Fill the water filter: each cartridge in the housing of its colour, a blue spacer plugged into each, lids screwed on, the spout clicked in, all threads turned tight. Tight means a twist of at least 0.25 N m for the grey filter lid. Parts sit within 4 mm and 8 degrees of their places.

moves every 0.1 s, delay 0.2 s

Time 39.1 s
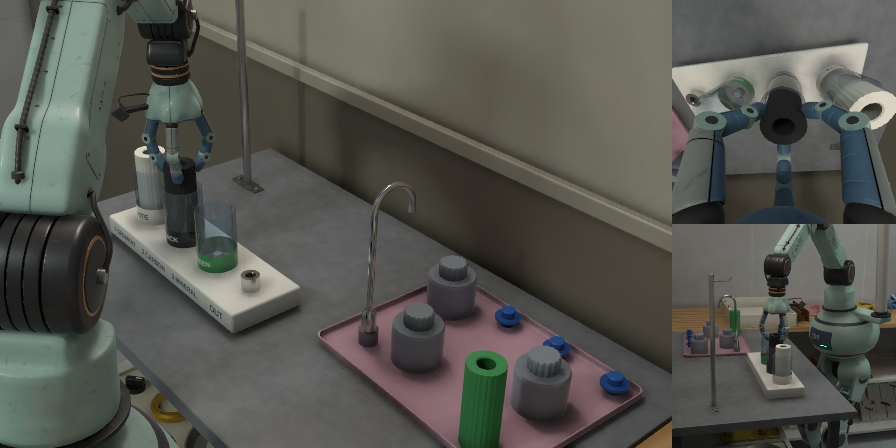C529 R436664591500600498497502600044t500469646i527515646m475514646e433560514

R500506500
hold
R499503500
hold
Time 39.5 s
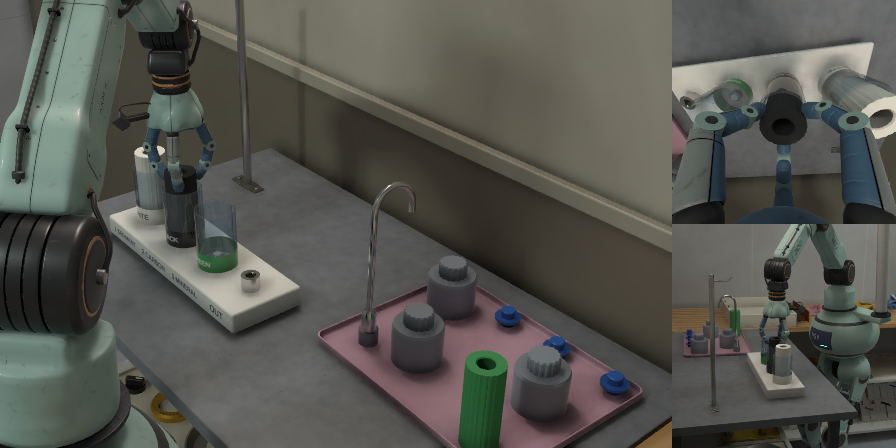C529 R436667591500600499497501600044t500469646i527515646m475514646e433561515

Rt500514495i485491494m516490493
Rt500505499i495497499m506496499
Rt500499500i501500500m499501500
Rt500497500i503501500m498502500
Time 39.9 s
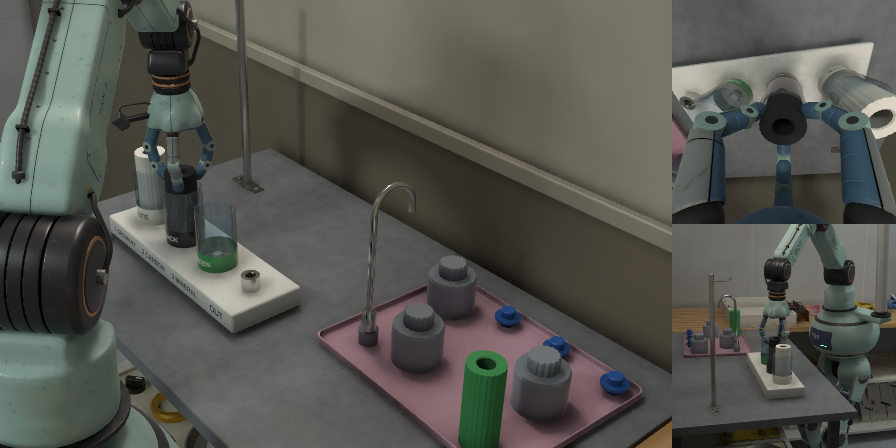C529 R436667591500600499497501600045t500469646i526515646m474514646e433561515

Rt500496500i504502500m496503500
R500502500t500490500i510506501m490506500
Rt500492500i508505501
Rt500495500i505504500m494504500
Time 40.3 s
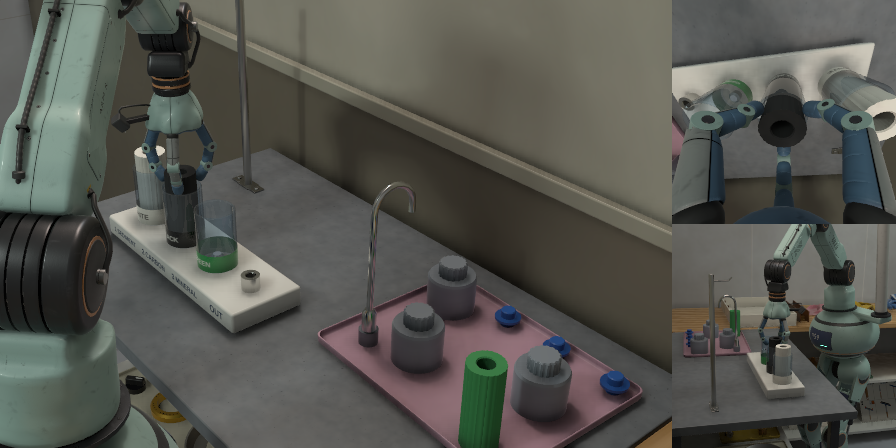C529 R436668591500600499497501600053t500465646i530516646m471517647e433561515

Rm498501500
hold
hold
hold
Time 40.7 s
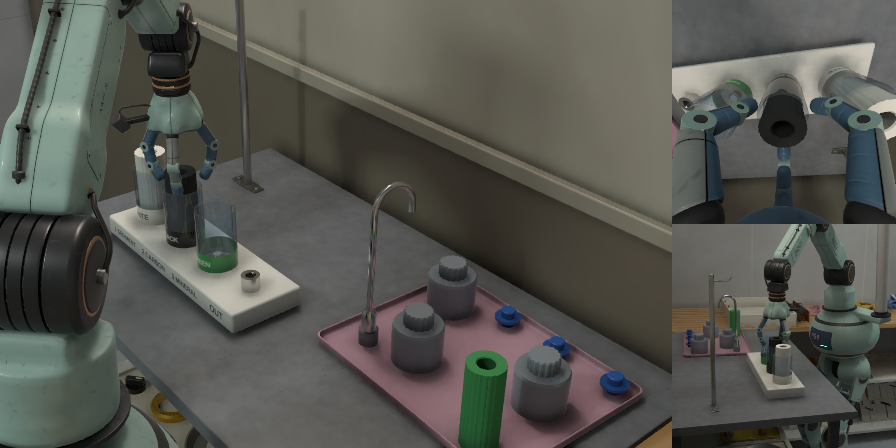C529 R436668591500600499497501600068t500458646i536521646m464521647e433562516

R501487499
R503475495
R510470483
R518474470
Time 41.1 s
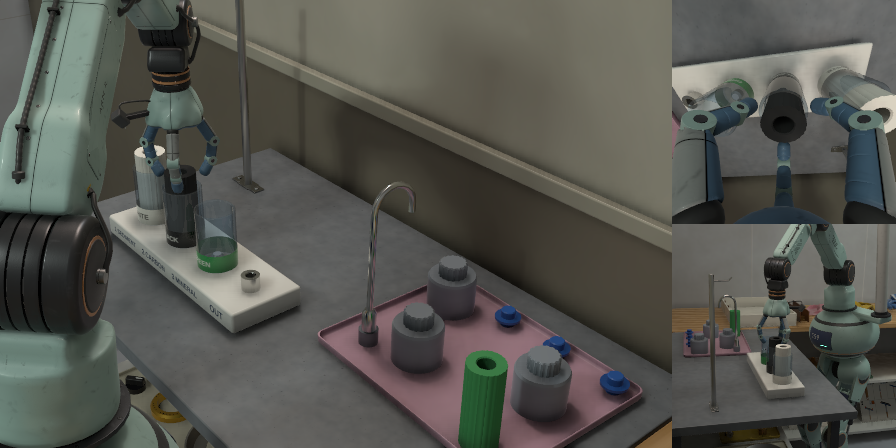C529 R436664590500600499497501600068t500458646i536521646m464521647e433561515

R524483461
R526493456
R527498454
R527499454
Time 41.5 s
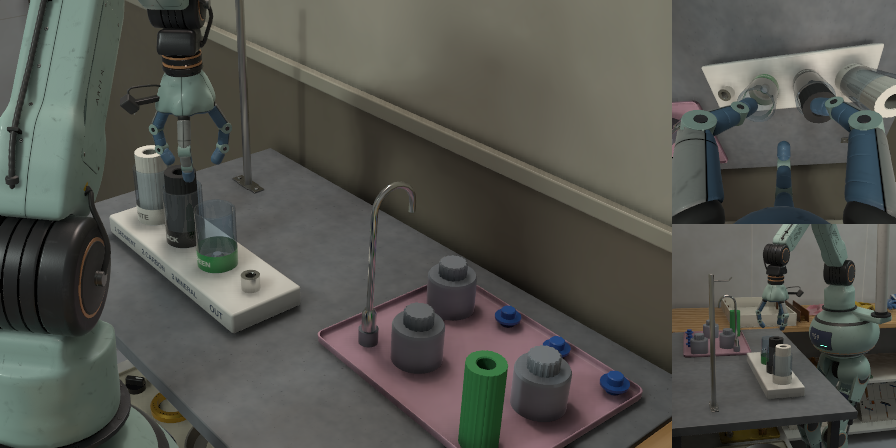C529 R444655577500600499497501600068t500458646i536521646m464521647e436550504

R528499454
R528500455
R528500455
R529499455
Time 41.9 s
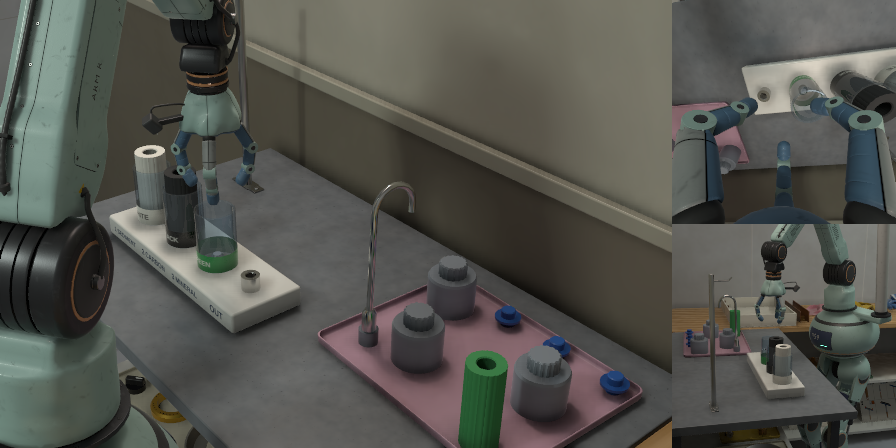C529 R456654557500600500497500600068t500458646i536521646m464521647e440541490

R530500457
R531501457500500500500
R532501459
R534501459499500500500
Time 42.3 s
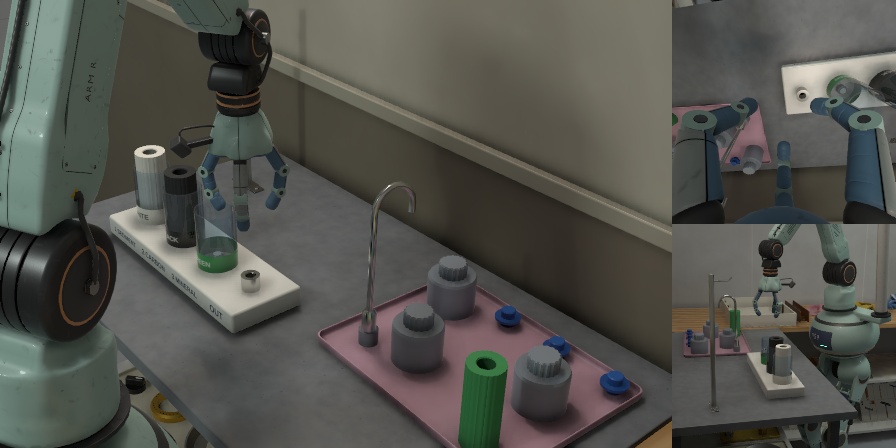C529 R469654538500600500497500600068t500458646i536521646m464521647e443535479

R536502461
R537503463
R538503464
R539503466t500499500i501500500m499501500
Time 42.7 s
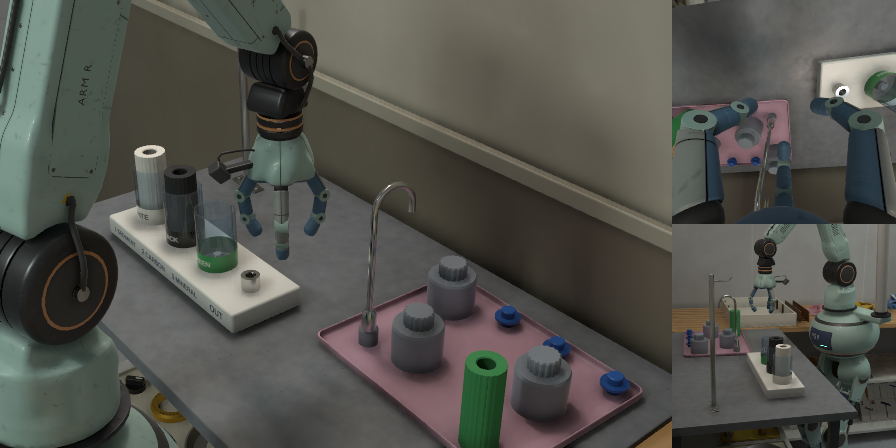C529 R485655521500600500497500600068t500458646i536521646m464521647e445533471

R541504467
R542505469500500500500
R543505470
R544505470
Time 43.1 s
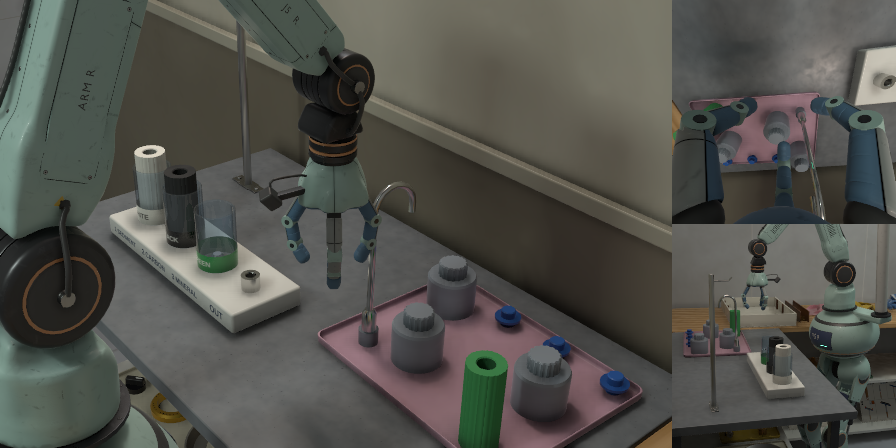C529 R500656508500600500497500600069t500457646i537521646m463521647e451533467

R543506471
R544506472
R545506471
R544505471
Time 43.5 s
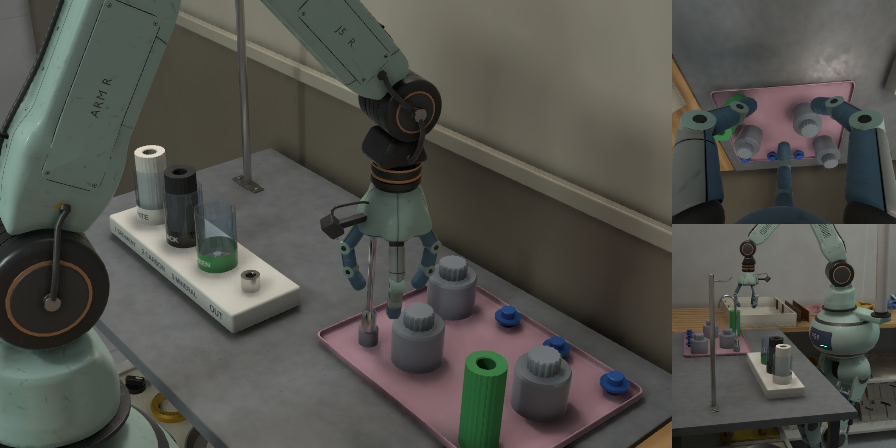C529 R521659493499600500497500600070t500457646i537521646m463521647e461536466

R544506471
R542507473
R531511480
R518514488500501500500
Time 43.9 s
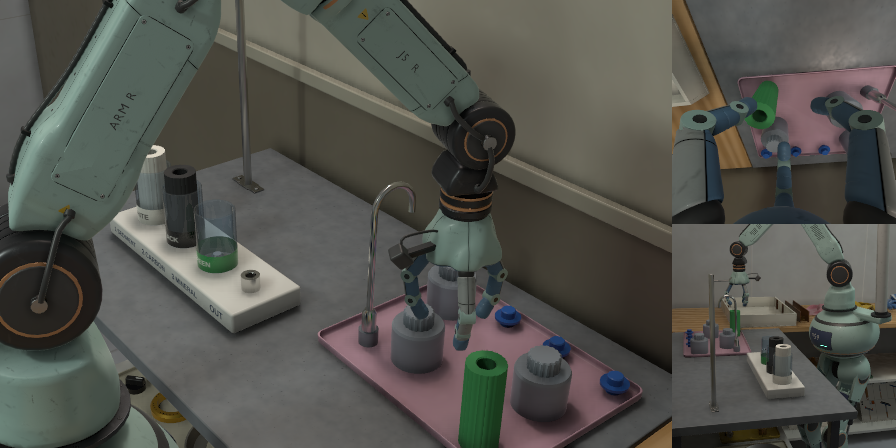C529 R540662481500600500497500600070t500457646i537521646m463521647e474542463

R507510496
hold
hold
R500500500
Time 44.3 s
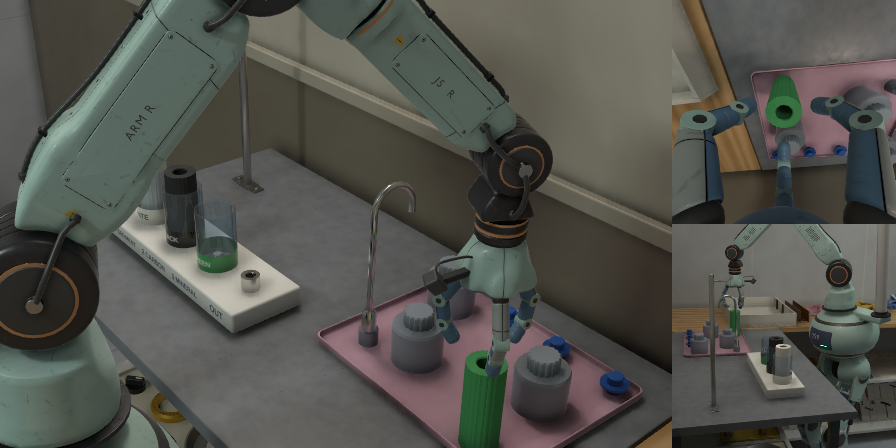C529 R547666476499600500497500600070t500457646i537521646m463522647e482547462

hold
hold
hold
R501509501
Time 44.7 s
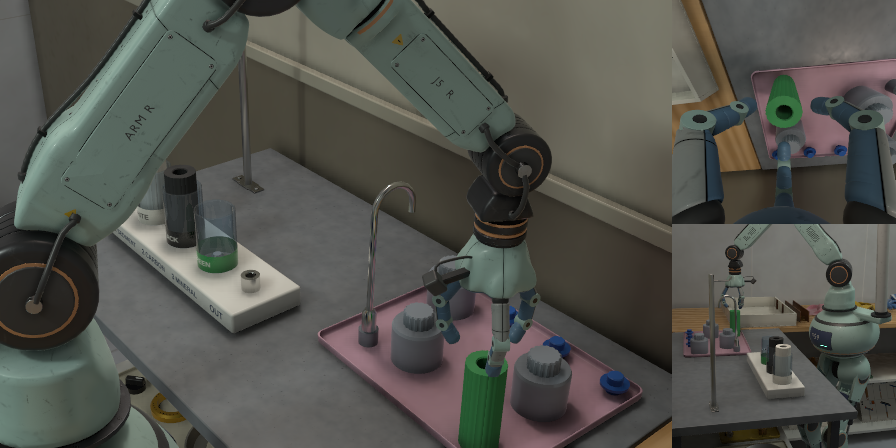C529 R547666476500600500497500600070t500457646i537521646m463522647e482547462

R501518502
R502522502
R502519501
R501512501
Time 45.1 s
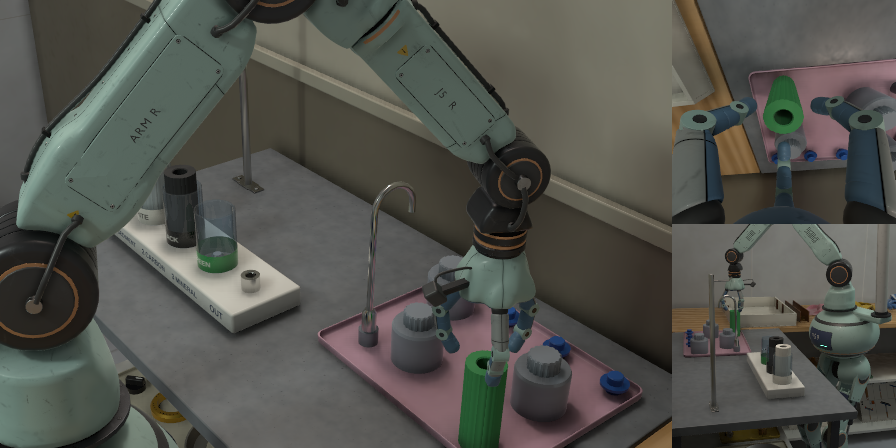C529 R547671476499600500497500600070t500457646i537521646m463522647e484549462

R500504501
hold
Rt500505500i496498500m504497500
hold
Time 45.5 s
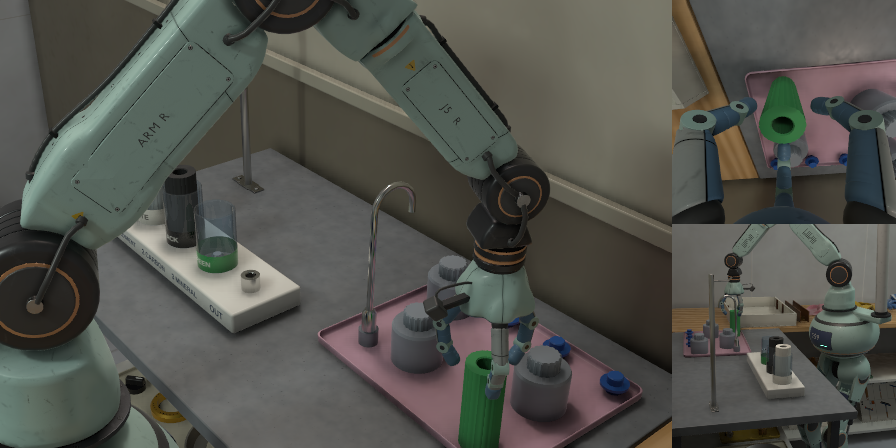C529 R548675477500600500497500600070t500457646i537521646m463522647e487551463

Rt500505500m504497500
Rt500505500i496498500m505498500
Rt500505500i496498500m505498500
Rt500505500i496498500m505498500
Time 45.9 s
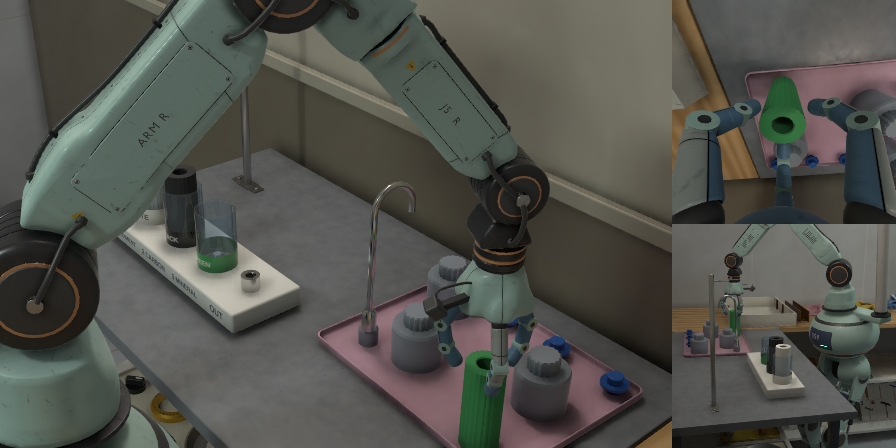C529 R548675477500600500497500600061t500462646i534519646m467519647e487551463

Rt500500501i496498500m505497500
Rt500499500i496498500m504497500
Rm505497500
Ri496498501m500500499
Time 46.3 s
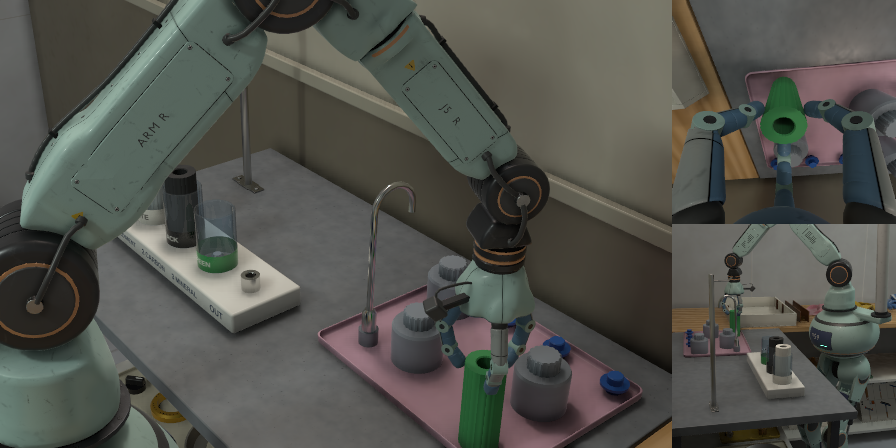C529 R548675477500600500497500600051t500466647i529517646m472516647e487551463

Rt500508498i493496498m508496497
Rt500515496i485491494m516491493
Rt500520493i479488489m523487489
Rt500518494i479488490
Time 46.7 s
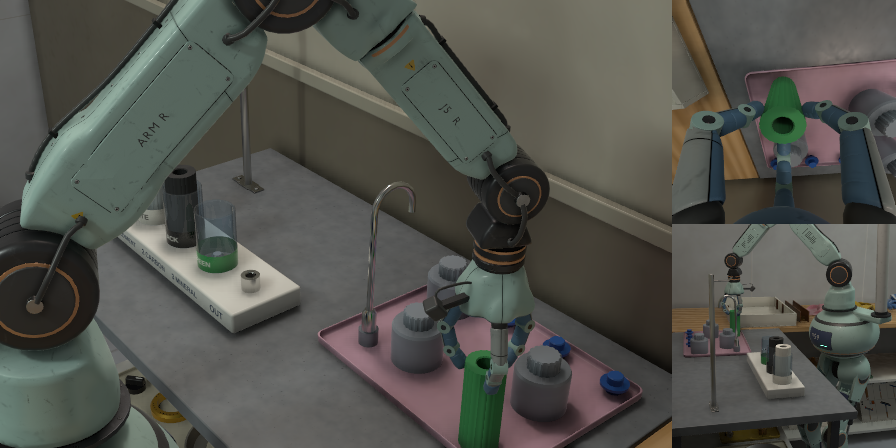C529 R548675477500600500497500600047t500467646i527516647m474515646e487551463

hold
hold
R498488501
R496475504
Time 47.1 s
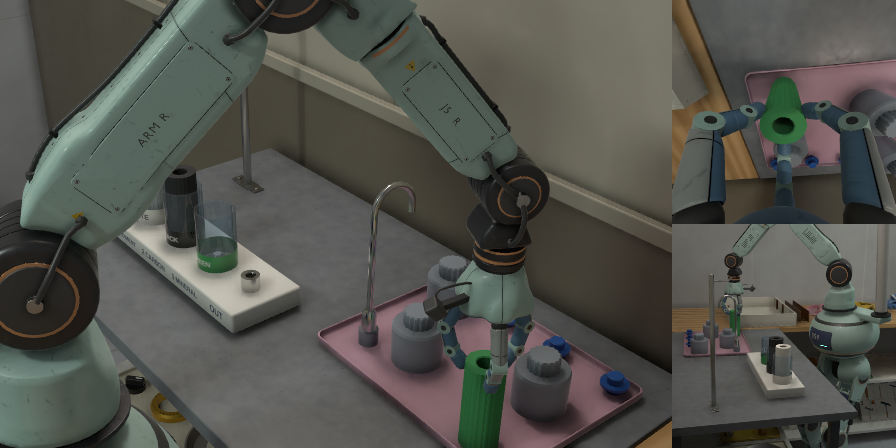C529 R548675477500600500497500600045t500468646i526515646m475515646e487551463

R487468512
R477467522500499500500
R469471530
R466477533500499500500
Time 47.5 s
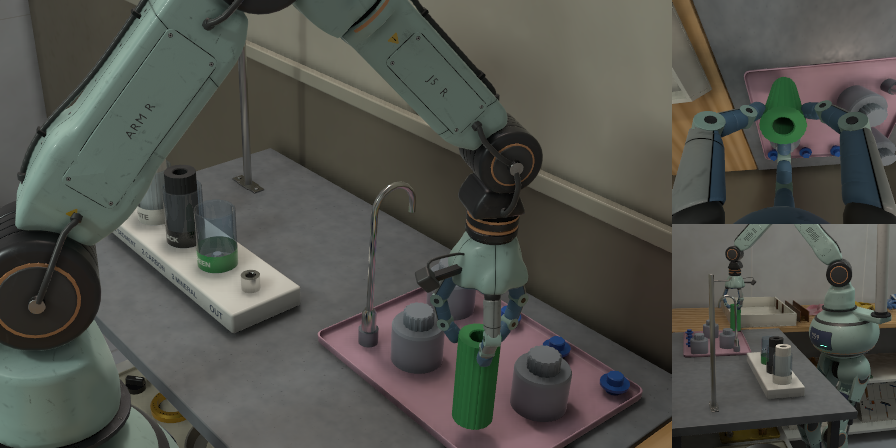C529 R545667479500600500498500600045t500468646i526515646m475515646e481547463

R465480534
R465481534
R465481535500499500500
R465481535
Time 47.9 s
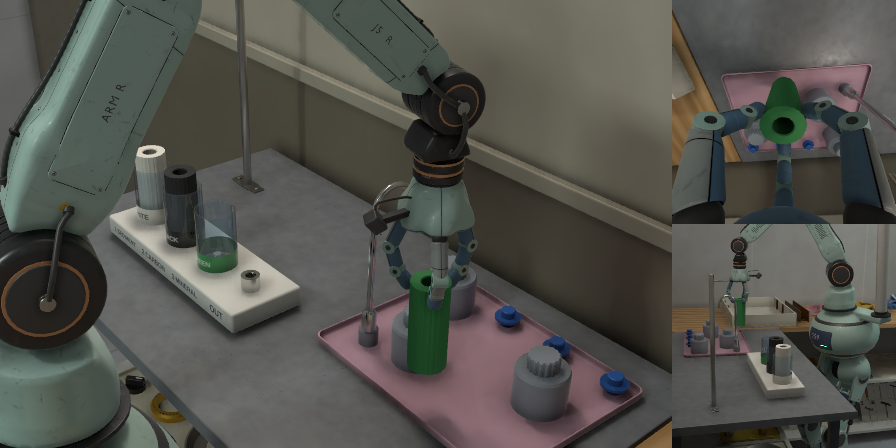C529 R529655495500600500496500600045t500468646i526515646m475515646e467539466

R465482535500499501500
R464482535i479490491
R464483535
R464485536
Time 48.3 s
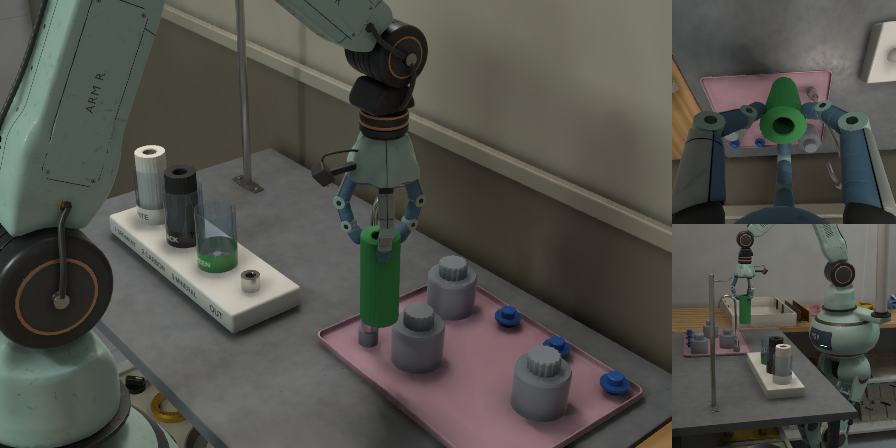C529 R514647510500600499495501600045t500468646i526515646m475515646e456535468

R465487536501499500500
R465488536
R464488537
R463490537500499501500
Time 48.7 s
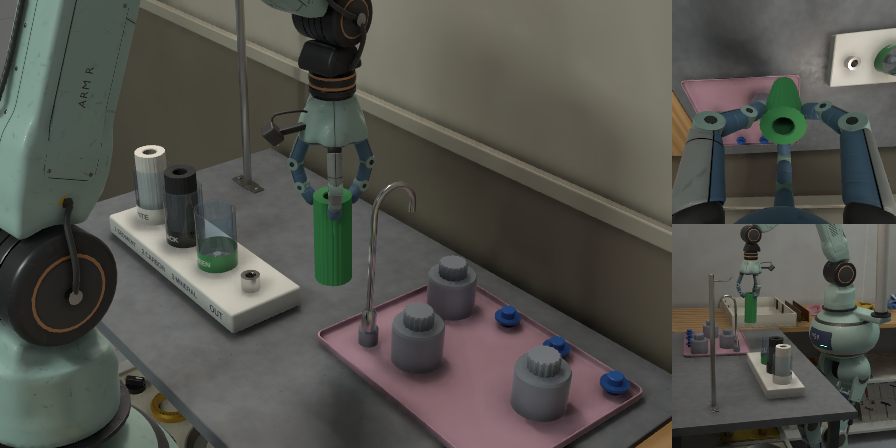C529 R500642523500600500494500600045t500468646i526516646m475515646e448533469

R463491537
R463492537
R464493537501499500500
R463495538
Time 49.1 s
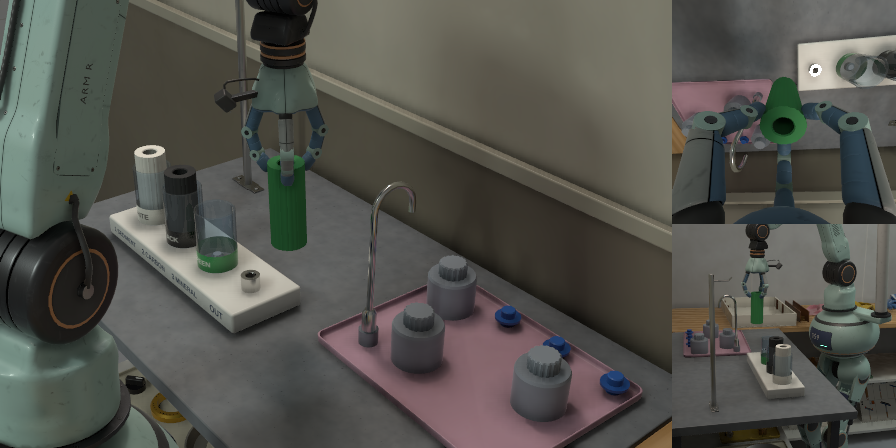C529 R481637541500600499493501600045t500468646i526516646m475515646e444533473

R464495537
R464495537501499501500
R464494537
R465496535
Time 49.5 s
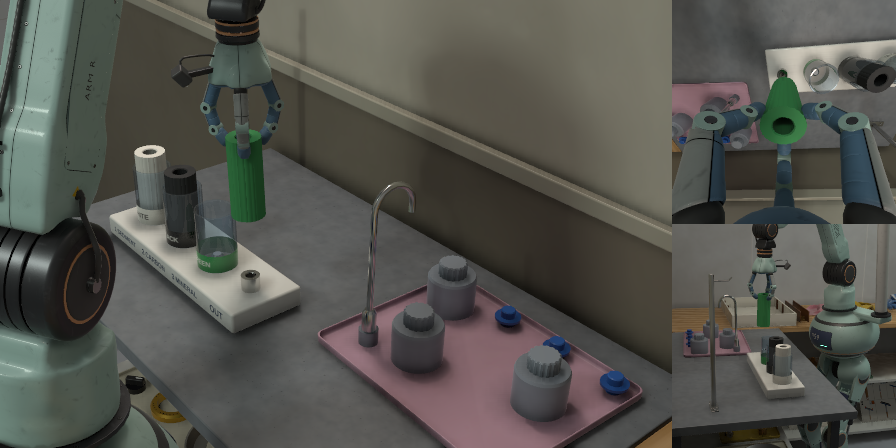C529 R465634557500600500492500600045t500468646i526516646m475515646e441536480

R474504526
R484510515
R494508506
hold
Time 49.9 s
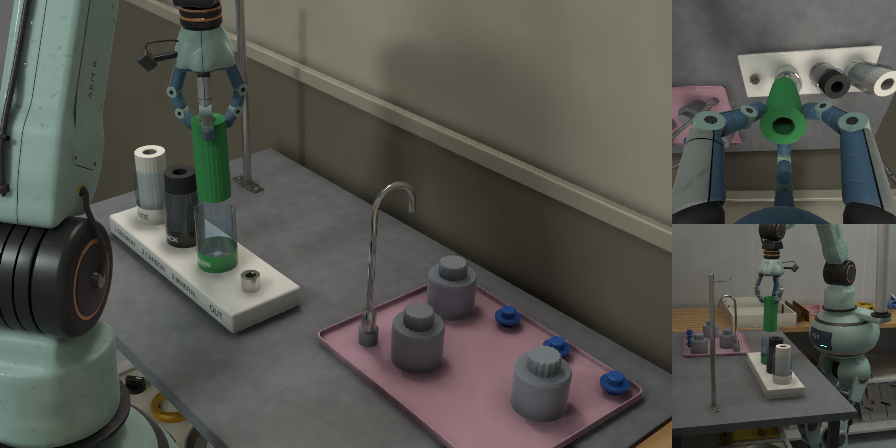C529 R452635570500600500491500600045t500468646i526516646m475515646e438540489

hold
R500499500500499500500
hold
hold
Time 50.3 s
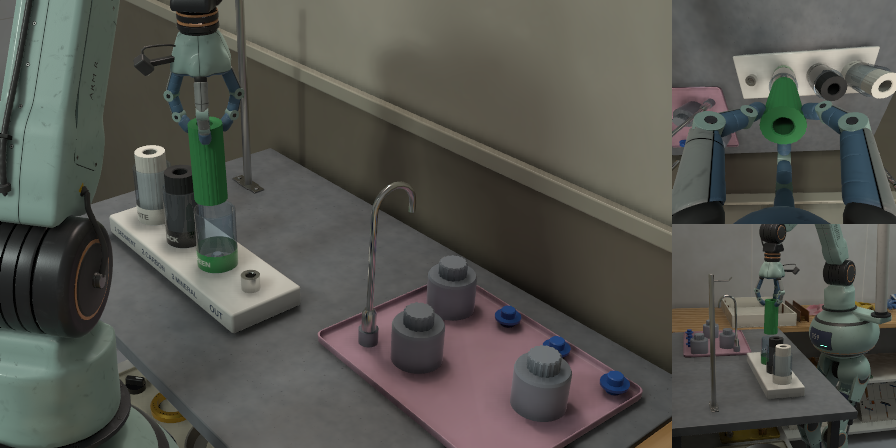C529 R451636571500600500491500600045t500468646i526516646m475515646e438541491

hold
R502508501
R504518502499500500500
R503526502
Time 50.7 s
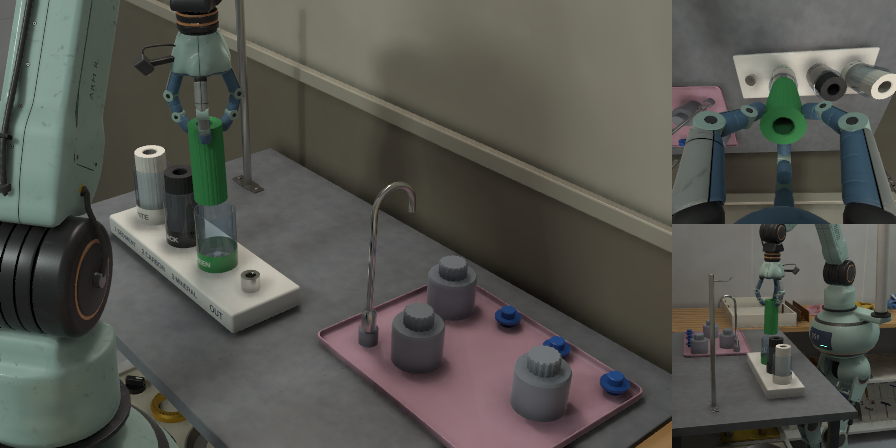C529 R451637571500600500490500600045t500468646i526516646m475515646e438541491

R501531501
R500532500m522488490
R499533499
R500530500
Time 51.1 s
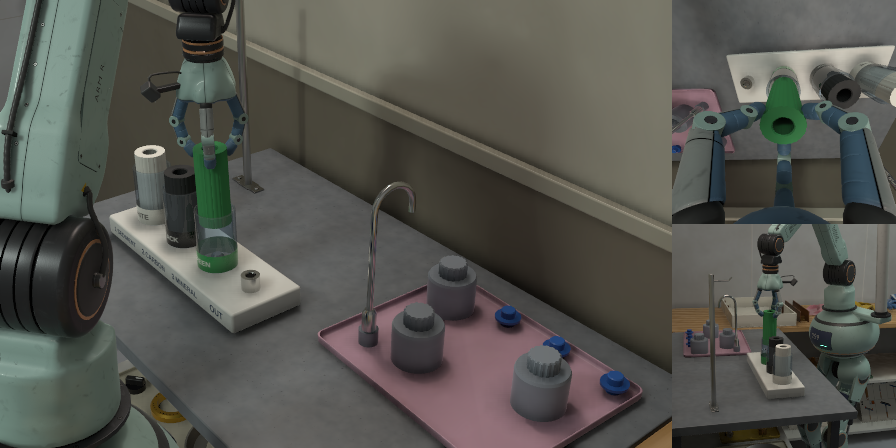C529 R452649572500600499490501600045t500468646i526516646m475515646e439544496

R500527500
R500521500
R500515499
R500512499
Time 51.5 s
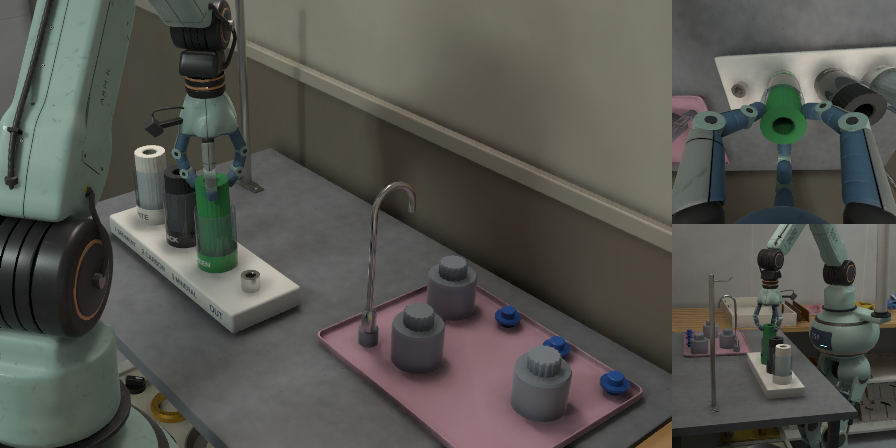C529 R452662572500600499490501600045t500468646i526516646m475515646e440548501

R500511500
hold
hold
R500503500
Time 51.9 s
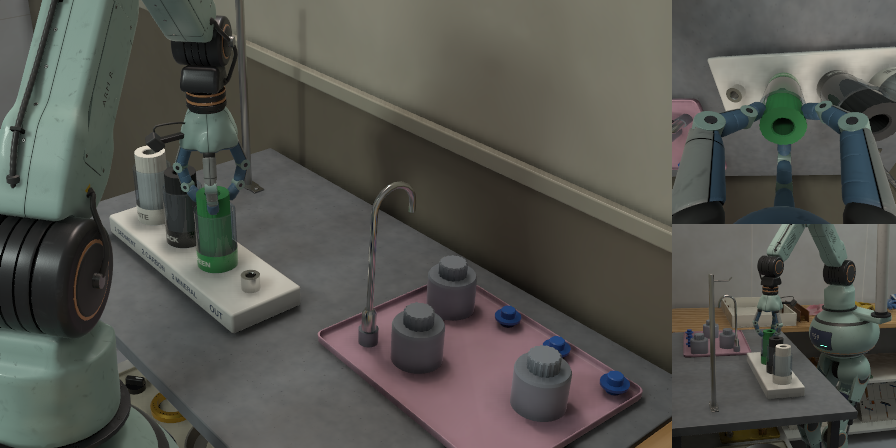C529 R452666572500600499490501600045t500468646i526516646m475515646e441550504

hold
Rt500513495i484493494m517491493
Rt500505499i494497499m506497499
Rt500499500i501500500m499500500
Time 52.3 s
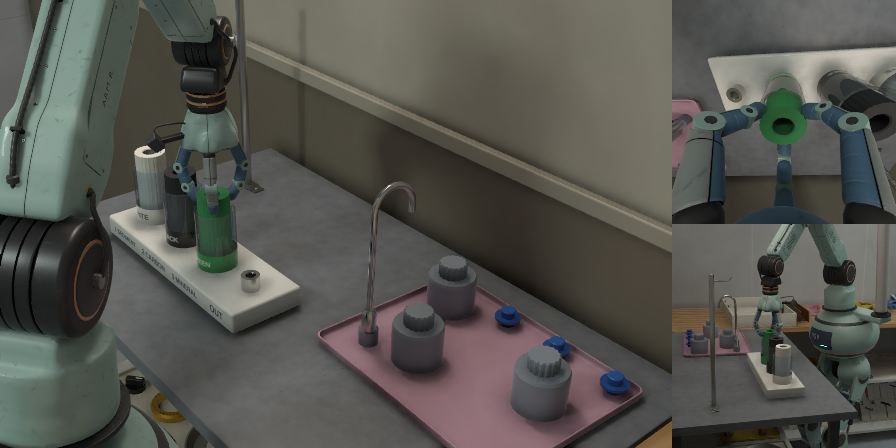C529 R452666572500600499490501600045t500468646i526516646m475515646e441550504

Rt500497500i503501500m497501500
Rt500495500i504502500m496502500
Rt500490500i510505500m490506500
Rt500492500i508504500m492505500
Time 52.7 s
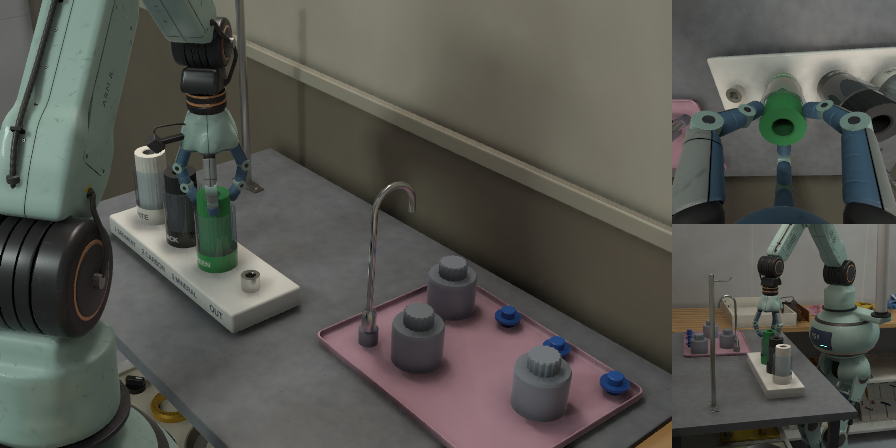C529 R452667572500600499490501600050t500466646i528516646m472516646e441551504

Rt500496500
Rm498501500
hold
hold
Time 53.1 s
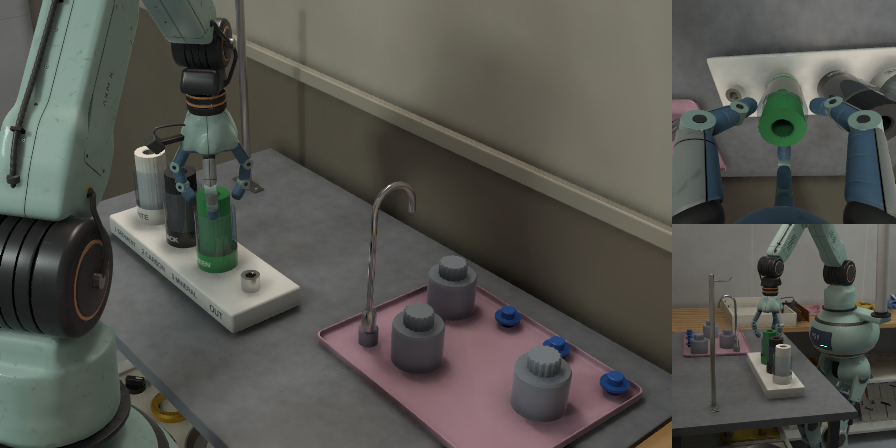C529 R452667572500600499490501600068t500458646i536521646m464521646e441551504

R501488501500501501500
R505476502500502500500i499500500m501500500
R520473505500505500500t500505499i493496499m507496499
R534478509500509500500t500503500i497499500m502499500
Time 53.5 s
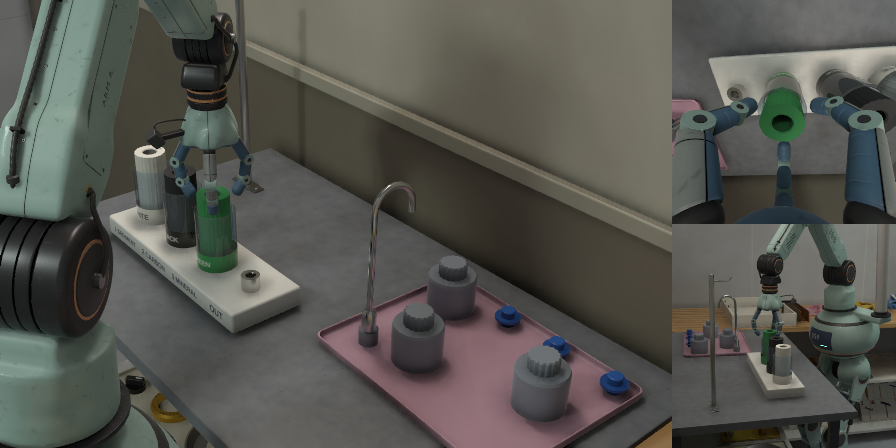C529 R452664572499600499491501600068t500458646i536521646m464521646e441550503

R545490513500510500500t500505499i494496499m506496499
R549501514500510500500t500502501i500500501m500500501
R550506514500510499500t500504500i494496499m506496499
R550507514500510499500t500502501i500500501m500500501
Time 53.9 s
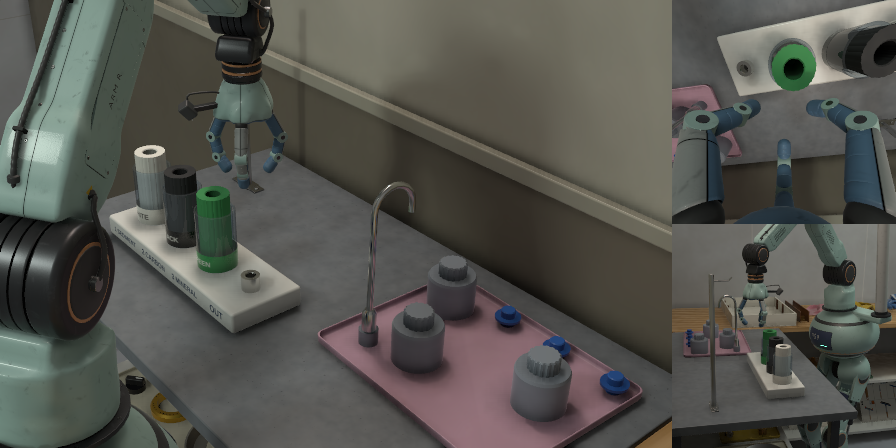C529 R468656576499600499503501600058t500462646i531518646m469518646e446550502

R550507513500510499500t500505499i494496499m507496499
R551507512500510499500t500500501i501501501m499501501
R551507508500510499500t500504499i495497499m505497499
R552509503501511499500t500499501i501501501m499500501
